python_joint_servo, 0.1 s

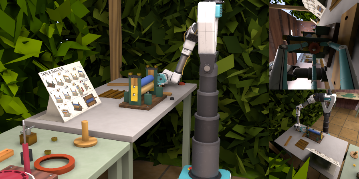R joints 47 59 -120 63 20 87 -134, 394 -261 86, 9 100 0, -43 4 -90, 53, tips 0 -33 199, 29 16 199, -29 16 199. Torso joints 475. Base. Camera -250 2086 634, 31 -92 -24, -95 -31 -1
arm.servo_j([0.815, 1.021, -2.089, 1.100, 0.345, 1.516, -2.341])
arm.gripper.move(0.053)
arm.move_thumb(0.000, -0.033, 0.199)
arm.move_index(0.029, 0.016, 0.199)
arm.move_middle(-0.029, 0.016, 0.199)
torso.move(0.475)
base.move(0.000, 0.000, 0.000)

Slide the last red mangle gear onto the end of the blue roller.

arm.servo_j([0.831, 1.067, -2.096, 1.063, 0.297, 1.538, -2.323])
arm.gripper.move(0.060)
arm.move_thumb(0.000, -0.036, 0.199)
arm.move_index(0.032, 0.018, 0.199)
arm.move_middle(-0.031, 0.018, 0.199)
